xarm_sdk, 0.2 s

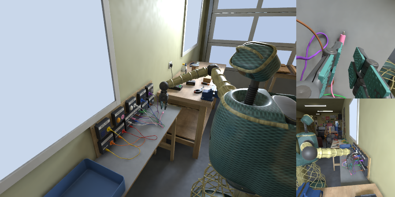R 598 -516 91, -1 -5 -100, -100 6 1, 24. Base. Camera 325 843 942, 27 -84 -48, -96 -29 -2
arm.set_servo_cartesian([598.3, -515.9, 90.9, 179.6, -2.7, -93.2])
arm.set_gripper_position(182)
base.move(0.0, 0.0, 0.0)

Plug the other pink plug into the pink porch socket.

arm.set_servo_cartesian([600.9, -510.1, 87.9, 179.7, -2.7, -93.1])
arm.set_gripper_position(137)
base.move(0.2, 0.0, 0.0)
